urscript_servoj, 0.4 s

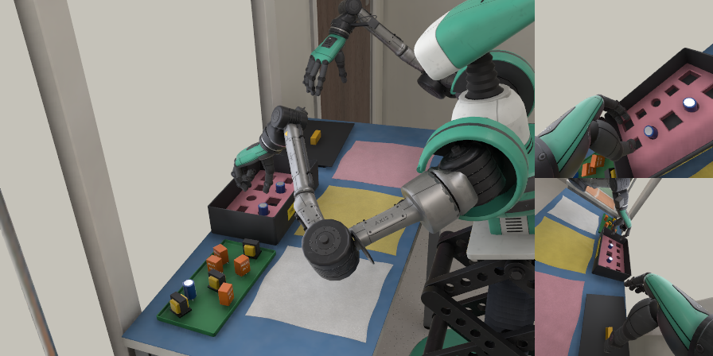R joints 71 54 -20 93 95 -103 -34, 518 -297 222, 0 0 -100, 41 91 0, 96, tips 15 -12 123, 21 106 124, 4 106 125, -13 107 122, -28 104 102. L joints 72 36 -48 110 40 -95 47, 574 118 115, 1 3 -100, -100 6 -1, 36, tips 15 -21 124, 24 -73 126, 6 -73 125, -10 -41 66, -21 -39 60. Torso joints 167. Base. Camera -8 1250 849, 38 -78 -49, -92 -39 -8
servoj([1.2454, 0.9472, -0.3475, 1.6202, 1.6620, -1.8010, -0.5940]) # right
rq_move(0) # right
set_thumb([0.015, -0.012, 0.123]) # right
set_index([0.021, 0.106, 0.124]) # right
set_middle([0.004, 0.106, 0.125]) # right
set_ring([-0.013, 0.107, 0.122]) # right
set_little([-0.028, 0.104, 0.102]) # right
servoj([1.2582, 0.6334, -0.8435, 1.9247, 0.7048, -1.6630, 0.8232]) # left
rq_move(159) # left
set_thumb([0.015, -0.021, 0.124]) # left
set_index([0.024, -0.073, 0.126]) # left
set_middle([0.006, -0.073, 0.125]) # left
set_ring([-0.010, -0.041, 0.066]) # left
set_little([-0.021, -0.039, 0.060]) # left
set_torso([0.167])
set_base([0.000, 0.000, 0.0000])

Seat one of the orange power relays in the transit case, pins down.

servoj([1.2451, 0.9473, -0.3473, 1.6189, 1.6621, -1.8010, -0.5951]) # right
servoj([1.2802, 0.6836, -0.8112, 1.9211, 0.7712, -1.6479, 0.6959]) # left
rq_move(157) # left
set_ring([-0.010, -0.040, 0.066]) # left
set_little([-0.021, -0.039, 0.059]) # left
set_base([0.000, 0.000, 0.0001])
